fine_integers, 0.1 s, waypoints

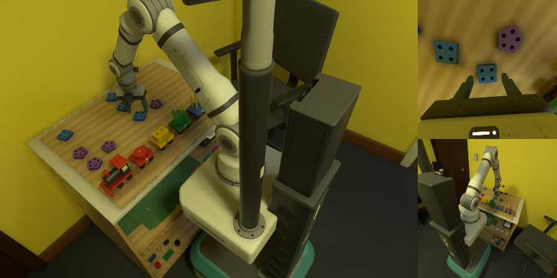R 603 -11 813, 0 0 -100, -82 -58 0, 64. Base. Camera -268 459 1620, 47 -48 -74, -77 -63 -9
60251,-1141,81344,27847,-14445,-12,6425,0,0,0

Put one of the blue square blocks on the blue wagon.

60324,-1133,81027,27847,-14483,39,6425,10,-1,-2
